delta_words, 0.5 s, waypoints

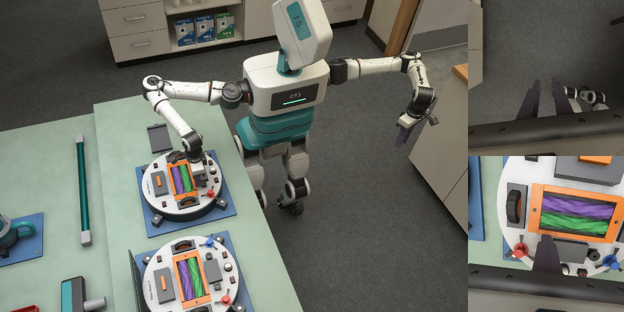R -161 1329 965, 0 100 0, -28 0 96, 0. L 690 1232 1101, 0 100 0, -80 0 -60, 25. Base. Camera 1440, -1 77 64, 100 1 0

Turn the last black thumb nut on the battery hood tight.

R right 22 up 7 away 5 tipaway 0 open 1 L right 0 tipaway 0 B500500500
